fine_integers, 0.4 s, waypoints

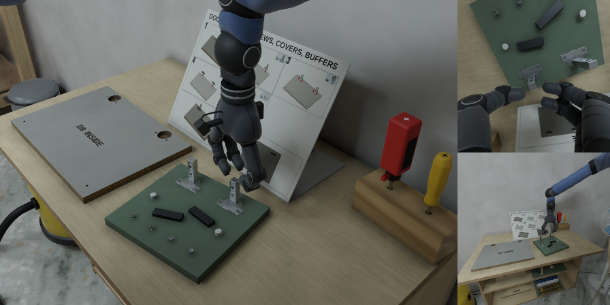R 614 -358 78, 0 0 -100, 68 73 0, 27, tips 0 -25 159, 15 24 160, -15 24 160. Base. Camera -70 -589 662, 76 28 -59, 33 -94 -1
61447,-35760,7793,11450,29240,-45,2655,0,-2524,15912,1517,2381,15982,-1517,2381,15982,0,0,0

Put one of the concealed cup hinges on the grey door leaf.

61426,-35762,5246,11451,29223,-26,2660,0,-2517,15922,1517,2394,15974,-1517,2394,15974,-1,12,-1
